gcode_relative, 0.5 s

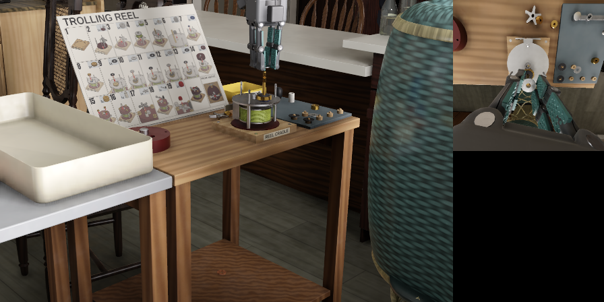R 566 -97 175, 1 0 -100, -35 -94 0, 24. Camera -363 1101 473, 62 -71 -33, -75 -66 1

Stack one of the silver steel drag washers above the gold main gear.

G91 G1 X-2.8 Y2.4 Z-5.0 A0.0 B0.0 C0.0 S20.7
